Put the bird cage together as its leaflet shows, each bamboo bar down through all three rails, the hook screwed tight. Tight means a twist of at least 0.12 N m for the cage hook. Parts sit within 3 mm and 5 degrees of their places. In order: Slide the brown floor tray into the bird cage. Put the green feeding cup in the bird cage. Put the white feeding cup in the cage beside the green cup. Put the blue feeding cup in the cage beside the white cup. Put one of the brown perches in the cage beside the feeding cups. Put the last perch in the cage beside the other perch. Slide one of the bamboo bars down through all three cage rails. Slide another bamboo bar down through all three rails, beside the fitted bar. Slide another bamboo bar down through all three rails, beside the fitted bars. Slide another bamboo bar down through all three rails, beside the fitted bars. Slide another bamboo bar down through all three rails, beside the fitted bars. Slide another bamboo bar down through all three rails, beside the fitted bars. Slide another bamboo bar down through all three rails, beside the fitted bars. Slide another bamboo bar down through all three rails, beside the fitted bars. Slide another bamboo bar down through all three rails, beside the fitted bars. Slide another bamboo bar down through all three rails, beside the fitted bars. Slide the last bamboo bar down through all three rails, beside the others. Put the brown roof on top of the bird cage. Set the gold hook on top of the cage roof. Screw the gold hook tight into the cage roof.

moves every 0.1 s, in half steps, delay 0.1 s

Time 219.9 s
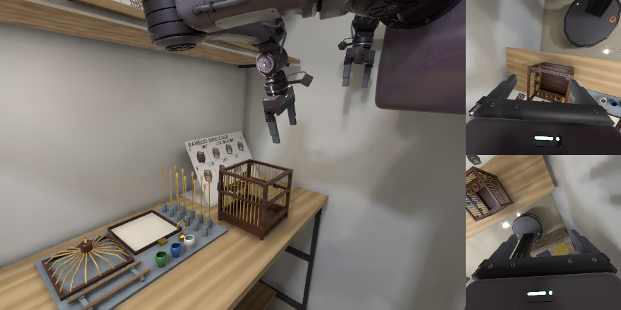C516 R616488476500600500587500550110e674403428 L541529427530593523458534416110e476469353

L465534482477418485500e498534468
L464534480477420485500e499530470
L462534479479420486500e499530467
L463534476480420488500e502528470
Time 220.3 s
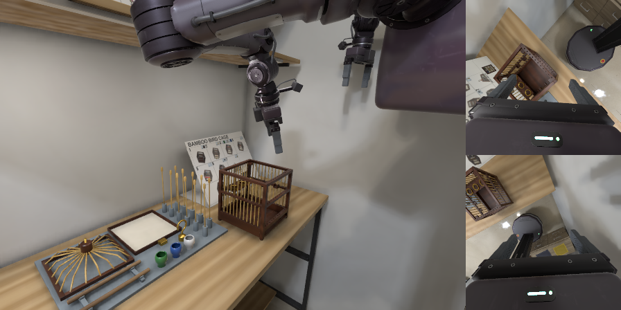C516 R616488476500600500587500550110e674403428 L533536423526594524520519404110e476476345

L463534473480422488500e502524470
L462532472481424489500e502520470
L461532470482426491500e505522471
L462532469482428491500e503516472
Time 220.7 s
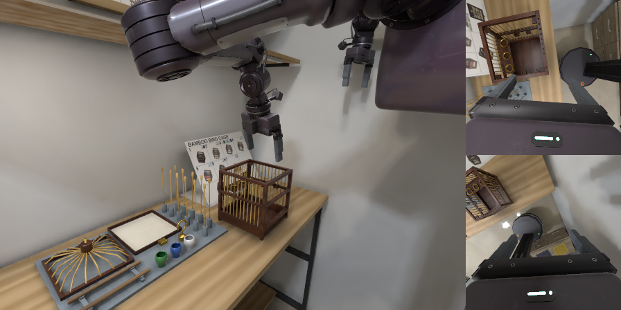C516 R616488476500600500587500550110e674403428 L524544417519595523572503430110e476481337

L464532468484430493500e503514472
L464528468485432494500e504514473
L466528464486434496500e504512473
L466526464487438497500e503510475
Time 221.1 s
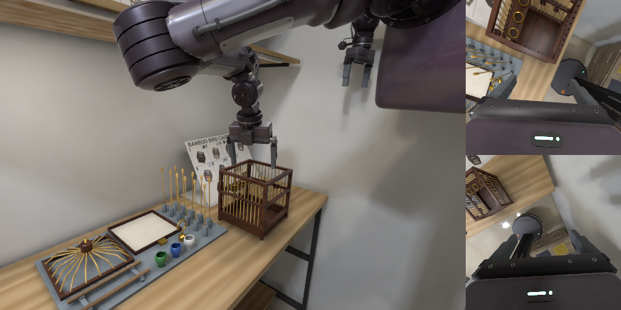C516 R616488476500600500587500550110e674402428 L516551410512597520597493477110e477484330

L468524464490442498500e504510476
L470522465490444498500e504508476
L472518466492446499500e505504483
L472518466491448502500e503506482
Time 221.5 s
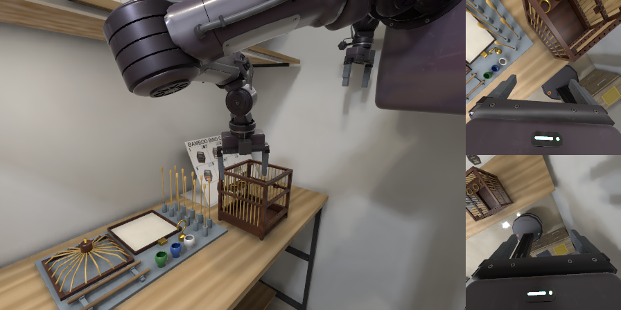C516 R616488476500600500587500550110e674403428 L509556403505598516597491521110e477485324

L475516469493454501500
L478516469493458501500
L479514471496460501500
L480512472497464503500e503504485
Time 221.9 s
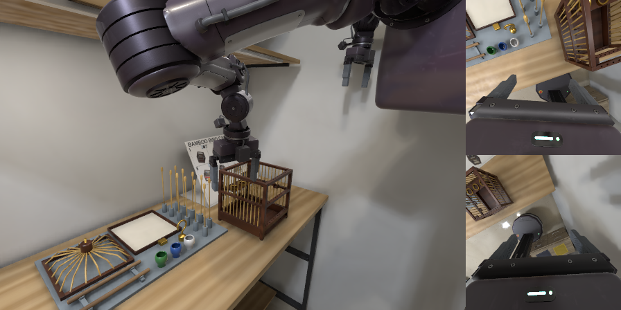C516 R616488476500600500587500550110e674403428 L503560396500599512585493553110e478485319

L481508474497468503500e506508488
L484508477497472503500
L486506480497474503500
L491506482497478503500
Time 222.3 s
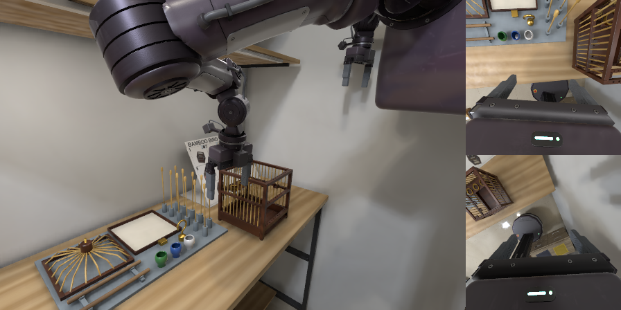C516 R616488476500600500587500550110e674403428 L499562391496599509570496571110e478485316

L492504486498484501500
L494502489498488501500
L495500491498490501500
L498500494500494500500
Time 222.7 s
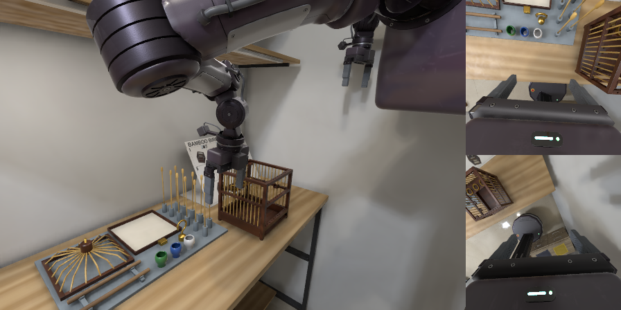C516 R616488476500600500587500550110e674403428 L498563389494600507562498578110e478485315

L499500496
hold
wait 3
L503498497
hold
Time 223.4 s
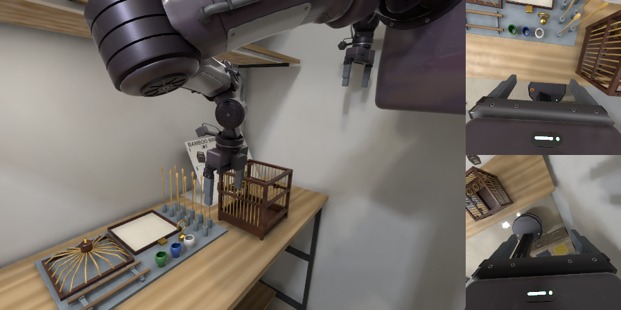C516 R616488476500600500587500550110e674403428 L497563389494600507562498579110e478485315

L502498496
hold
hold
L474516493505500506460
L442534488509500511460
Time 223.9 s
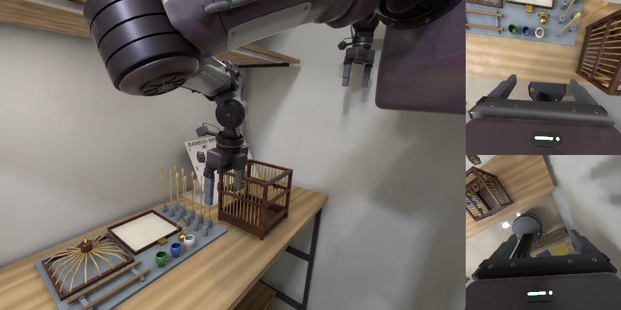C516 R616488476500600500587500550110e674403428 L497563389493599508562498579110e478484313

L421546482511500514460
L410550480513500516500
L407554483511500517460
L409554489511500517460
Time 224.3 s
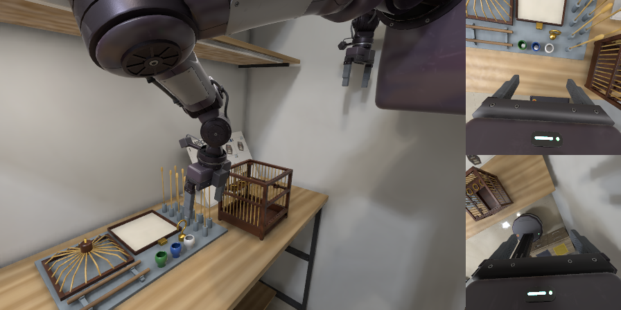C516 R616488476500600500587500550110e674403428 L479574385483597516562498579084e479478304

L415554507508502514465
L426554529503504507500
L439552555493502495500e504564572
L451546570483502483500e505570611
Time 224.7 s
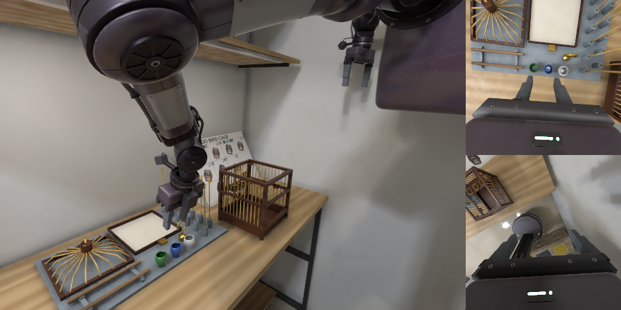C516 R616488476500600500587500550110e674403428 L461587389477595519563500578042e480486311

L466540569482502478500
L477542554484500480500
L488540530488500489500
L499534508
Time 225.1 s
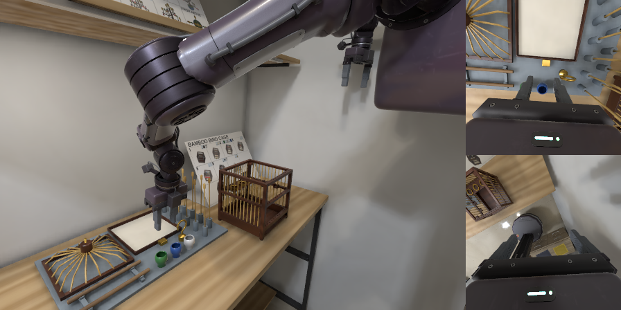C516 R616489477500600500587500550110e674403428 L453597403492599507564500577042e483496335

L502520496
hold
hold
hold
